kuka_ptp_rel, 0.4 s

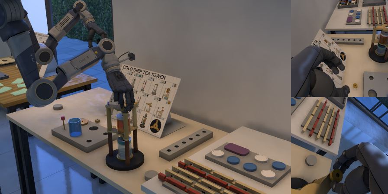R joints 45 29 -61 95 -13 -109 86, 467 -313 268, 0 0 -100, 23 -97 0, 19, tips 14 29 124, 24 63 125, 6 63 125, -10 42 56, -22 42 51. L joints 26 33 -14 98 53 -107 -13, 464 159 395, -24 -35 -91, -82 58 0, 32, tips 15 -24 124, 24 -70 125, 6 -70 125, -10 -40 66, -21 -39 60. Torso joints 735. Base. Camera 130 -1524 772, 31 89 -35, 94 -33 -2

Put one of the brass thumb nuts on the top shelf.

R: PTP_REL {A1 -0.34, A2 0.15, A3 -0.04, A4 -0.19, A5 -0.17, A6 -0.40, A7 0.63}
R: GRIP(4.3)
R: SET_thumb({thumb_x 0.3, thumb_y -3.1, thumb_z 0.9})
R: SET_index({index_x 0.3, index_y 1.0, index_z 0.0})
R: SET_middle({middle_x 0.5, middle_y 1.5, middle_z 0.4})
L: PTP_REL {A1 0.04, A2 0.01, A3 0.02, A4 -0.10, A5 0.02, A6 0.01, A7 -0.08}
L: GRIP(31.9)
